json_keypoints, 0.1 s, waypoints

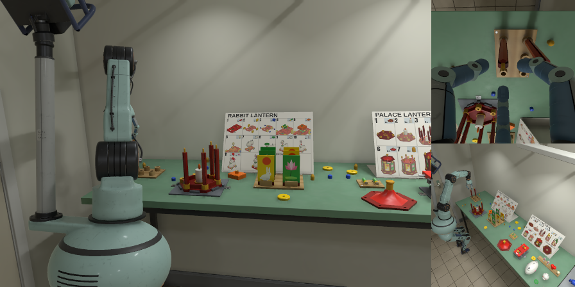R 471 252 994, -1 0 -100, 88 -48 -1, 45, tips 0 -30 146, 26 15 146, -26 15 147. Base. Camera -892 -522 1274, 95 24 -21, 24 -97 -4
{"arm": {"points": [472.0, 252.0, 1113.8, 442.7, 267.7, 994.1, 499.6, 236.7, 993.6], "thumb": [0.0, -30.4, 146.4], "index": [26.5, 15.0, 146.3], "middle": [-26.3, 15.2, 146.8]}, "base": [0.0, 0.0, 0.000]}

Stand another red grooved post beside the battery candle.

{"arm": {"points": [472.0, 251.9, 1109.8, 445.8, 266.0, 990.0, 496.5, 238.4, 989.6], "thumb": [0.0, -25.4, 146.4], "index": [22.5, 13.0, 146.3], "middle": [-21.3, 12.2, 146.8]}, "base": [0.2, 0.5, 0.001]}
